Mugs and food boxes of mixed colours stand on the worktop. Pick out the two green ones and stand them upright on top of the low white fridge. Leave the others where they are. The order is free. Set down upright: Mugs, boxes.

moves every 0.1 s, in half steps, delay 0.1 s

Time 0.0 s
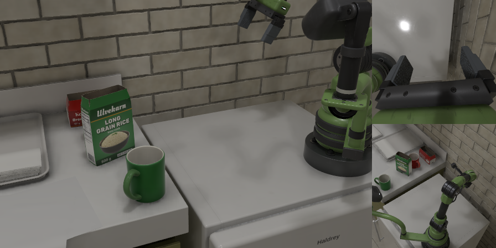C527 R545574529455589496449478583094

hold
R487502485500496500500
R468504462498488500500
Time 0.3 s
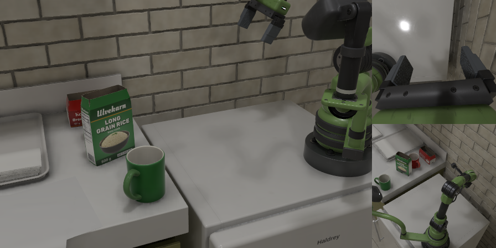C527 R545574529455589496449478583094

R444510431496482499500
R427514407494478499500
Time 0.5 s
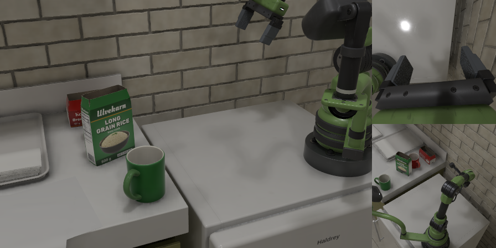C527 R542575525455589494446478581094

R417520388494478499500
R416524378492480498500
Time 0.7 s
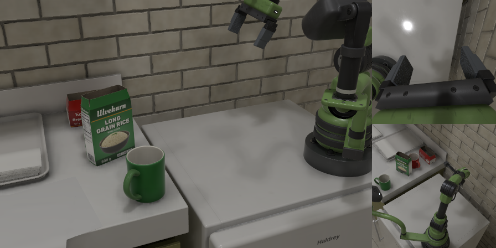C527 R538576520456589491442479579094

R415526373492484498500
R415528371490488498500
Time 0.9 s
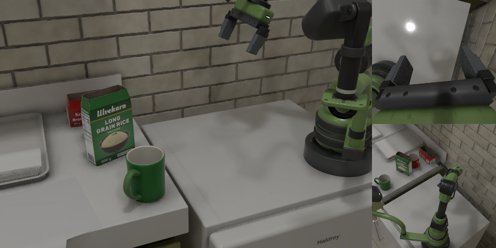C527 R530578509458590486437482575094

R415528371491492496500
R415528371491498496500
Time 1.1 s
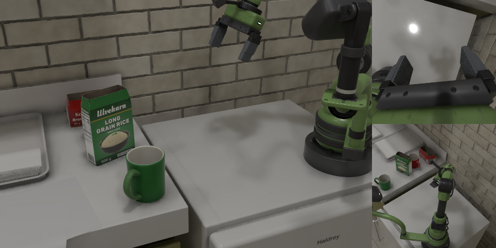C527 R523580499459590483434484574094

R417530372491502496500
R417532372491506496500
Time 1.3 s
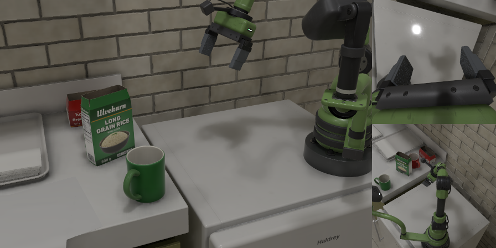C527 R516582489461590481434486573094

R419534372491510496500
R419534372491512496500
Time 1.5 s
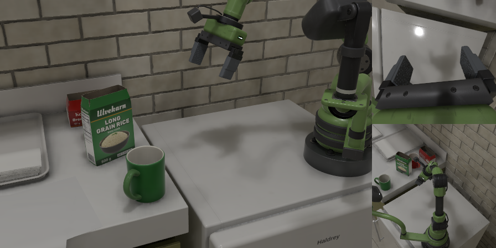C527 R510585479462590480435489575094

R419538370490514498500
R419540370490516498500
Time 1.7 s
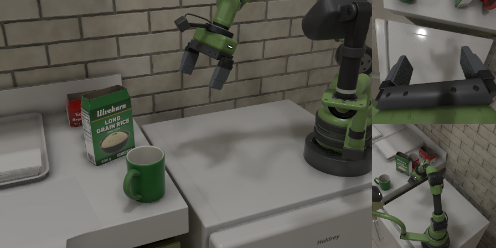C527 R504588470462590479437491577094

R421544371491516496500
R423546373491516496500
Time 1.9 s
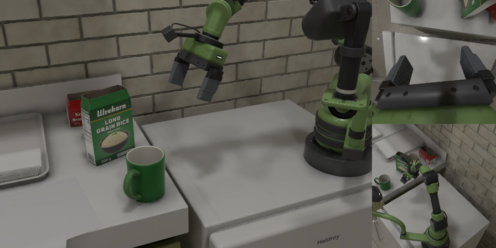C527 R499590462462590479439493579094

R428550376493514496500
R435554384492512498500
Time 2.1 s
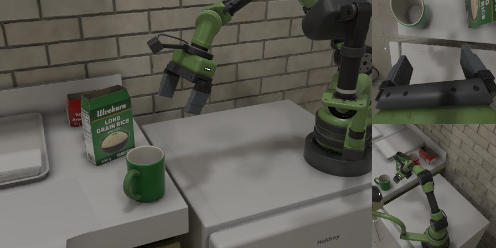C527 R491594450463590478443496582094

R446554397494510499500
R456552414496508499500
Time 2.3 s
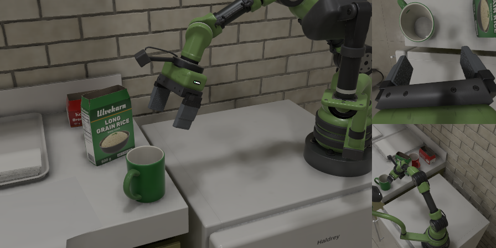C527 R486599441463590478446498584094

R471540440
R483524465
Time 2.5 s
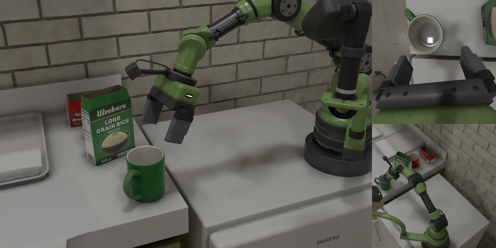C527 R483603434463590478448499585094

hold
hold
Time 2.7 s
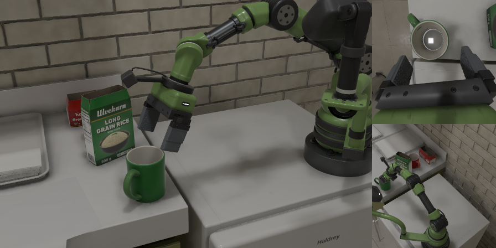C527 R482604432463590478448499586094

hold
R498502500498500500500
hold
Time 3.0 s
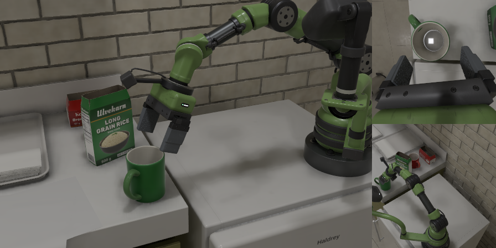C527 R482605431463590478448499586094

hold
R498502500
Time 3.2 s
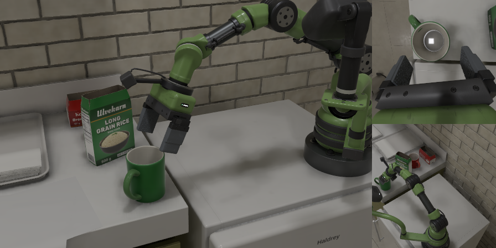C527 R482605431463590478448500586094

R494516492
R489532485
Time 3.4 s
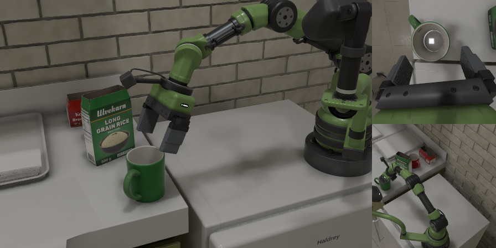C527 R481605431463590478448500586094

R482548479
R478556480
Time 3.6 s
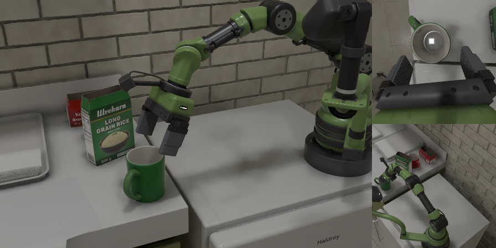C527 R481607430463590477448500586094

R477558482
R477558484
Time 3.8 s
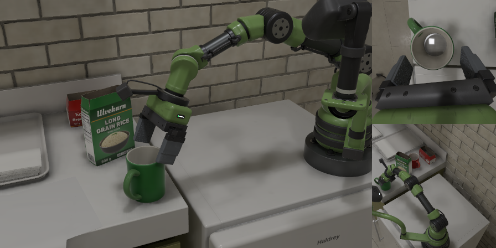C527 R479611429463590477448500586094

R480550487
R482542490
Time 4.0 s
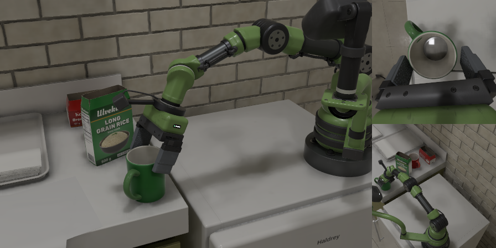C527 R477615427463590478448500586094

R489526493
hold
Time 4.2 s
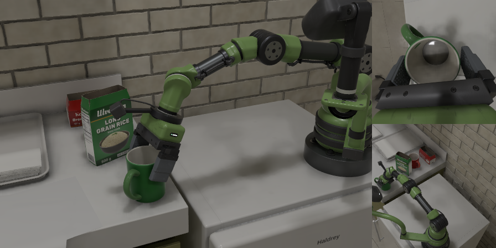C527 R476619426463590478448500586094

hold
R498502500
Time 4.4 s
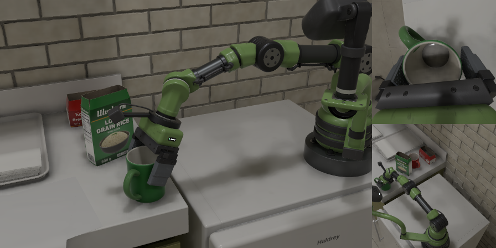C527 R475620426463590477448500586094

hold
R500500500500500500460
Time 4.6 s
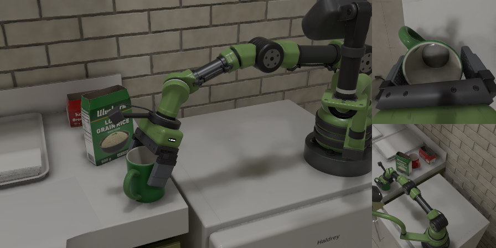C527 R475621426463590477448500586094

R500500500500500500460
R500500500500500500460
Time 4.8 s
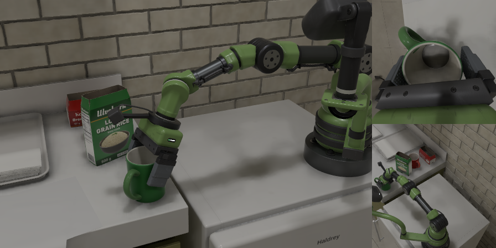C527 R475621426463590477448500586094

R500500500500500500460
R500500500500500500490
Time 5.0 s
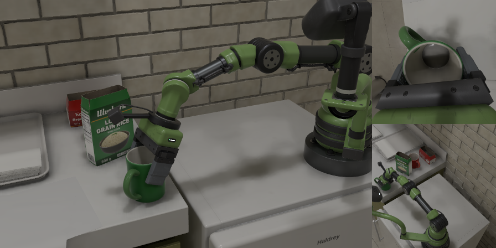C527 R475621426463590477448500586079

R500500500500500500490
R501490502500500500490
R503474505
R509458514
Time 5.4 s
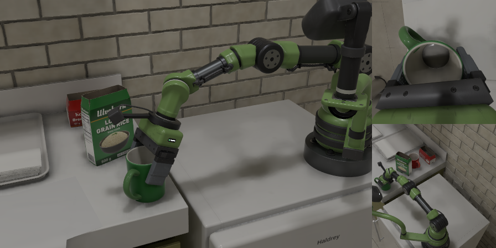C527 R475621426463590478448500586079

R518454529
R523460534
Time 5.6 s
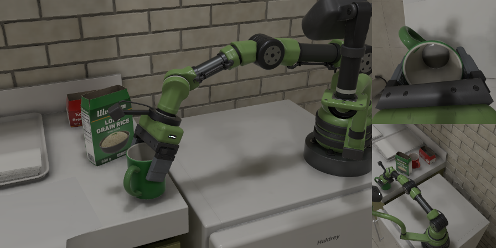C527 R476618427463590478448500586079

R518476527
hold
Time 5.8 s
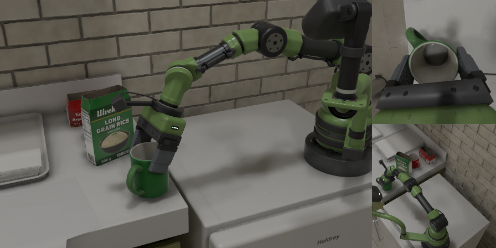C527 R477615429463590477448500586080

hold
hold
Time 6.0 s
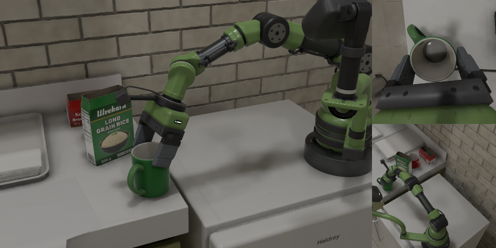C527 R478613431463590477448500586081

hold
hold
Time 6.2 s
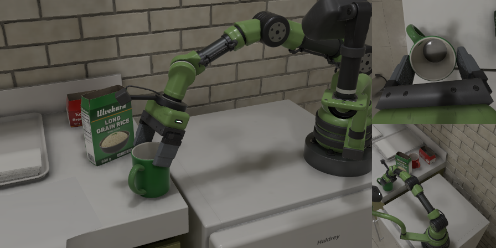C527 R478613431463590477448500586082

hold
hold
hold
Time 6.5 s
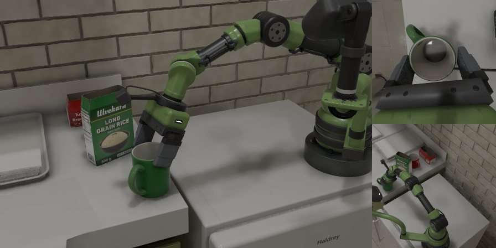C527 R478613431463590478448500586083

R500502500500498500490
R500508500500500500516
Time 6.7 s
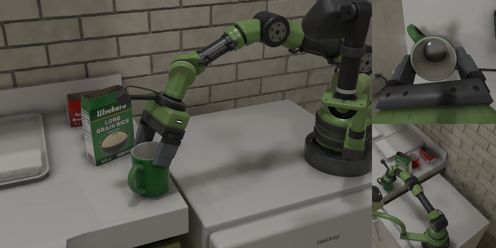C527 R478613431463590478448500586079

R502520499
R501530496
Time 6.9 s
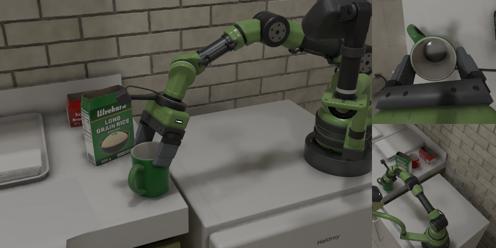C527 R478613431463590478448500585089

R499534496
R495532495
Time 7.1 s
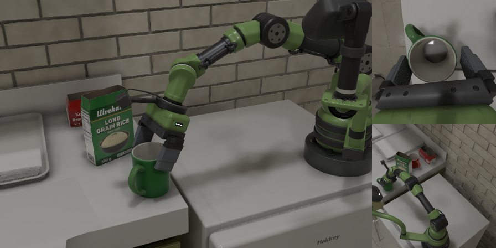C527 R479616431463590478448500586094

R491528494
R493522494
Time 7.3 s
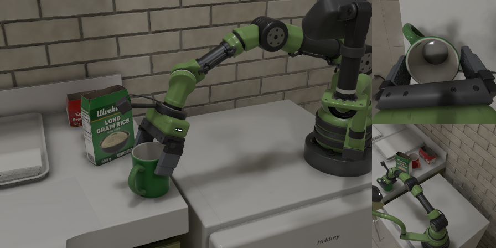C527 R478618431463590478448500586094

hold
hold
